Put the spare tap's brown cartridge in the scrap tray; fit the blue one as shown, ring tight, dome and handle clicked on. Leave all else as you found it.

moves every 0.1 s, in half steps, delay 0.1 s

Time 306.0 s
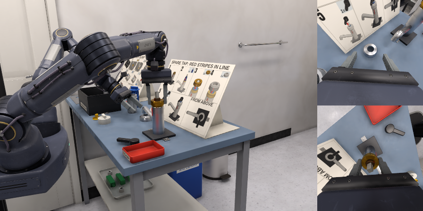C515 R496561486500600500404500474049e460510416 L471581538573565477471500404079e375498586

R496492499500390502500
R496492499500388502500e513524502
R496492499500390502500e515528501
R496492499500388502500e511522502
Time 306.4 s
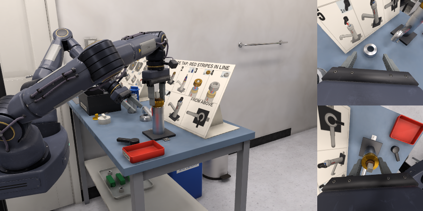C515 R495561486500600500454500411049e462514416 L471581538573565477471500404079e375498586

R498498498500390500500e511520502
R498498498500394500500e502504502
R498498498500432500500
R498498498500474500500
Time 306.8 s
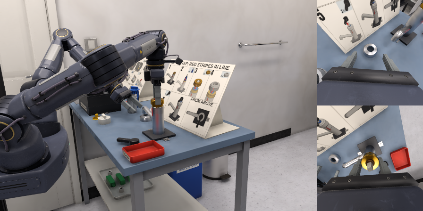C515 R495560486500600500522500402049e463516416 L471581538573565477471500404079e376498586

hold
hold
R498482498 L501486485500500500476
R498460498500500500500e490478510 L506470470
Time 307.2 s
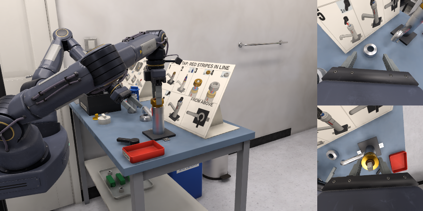C515 R495560486500600500524500403049e463516416 L472581537573565477471500404079e376498586

R498438498e479458517 L510450451
R499428496e469446519 L515434436
R506436489501498496500e469452508 L518426427
R514456481504498489500 L519426423
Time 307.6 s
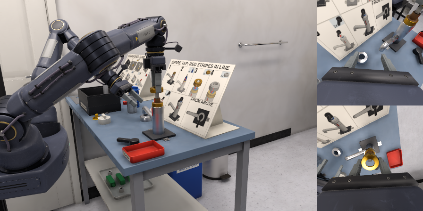C515 R496547485500600500524500403049e458508419 L475570526573565477471500404060e377488576

R526482466507496482500 L522430416
R535504450509496476500 L521436412
R542514438510494471500 L522442408500500498500
R548518433512494467500 L522448408
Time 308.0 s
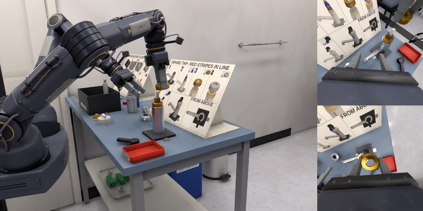C515 R503545475518598506528501404049e452502406 L480554505573564478471500404055e384482565

R551520430513494465500 L525462415e566516484
R549518431513494465500 L529478431
R549518431513492465500e459508421 L538502447
R547518431511492465500e462514426 L544522464
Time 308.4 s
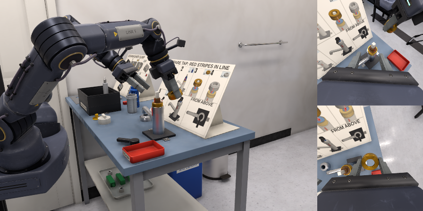C515 R515550460542589517533502406049e443502388 L487549490573564478471500404055e398486561

R549520431511494465500 L546534476
R548516435514494467500 L540534486
R546514435514494467500 L531528492
R541514441510494469500 L518516496
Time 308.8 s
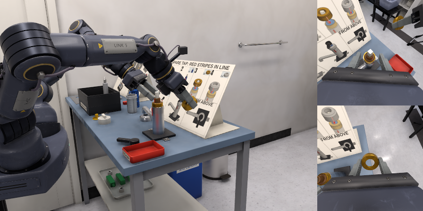C515 R526554445562574527538501408049e434505374 L496556485573564478471500404055e409492558

R528508458508496478500 L506506499
R517504472505496485500 L502502502
R507500486502498491500
hold
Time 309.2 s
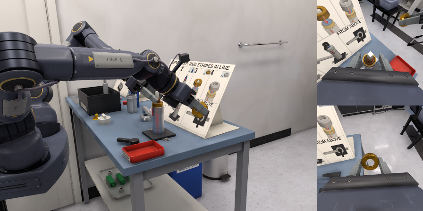C515 R530556438570564531541500409049e431509369 L498558485573564477471500404055e411493558

hold
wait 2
R498498502
R499498504 L496496503
Re505508497
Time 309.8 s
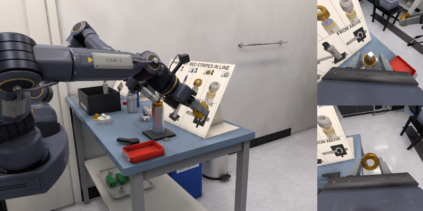C515 R530556438570564531541500409049e431509369 L498558485573564477471500404055e411492558

L496498501
hold
R496498501
L498498502500500500460
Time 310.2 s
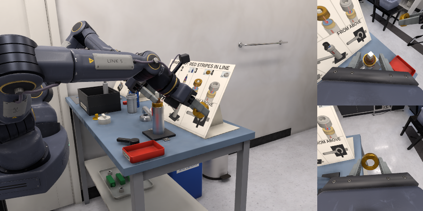C515 R530556439570564531541500409049e431509368 L497557485573564477471500404055e411492558

L498498502500500500460
L498498500500500500460
hold
L496498501500500500460
L496500503500500500465
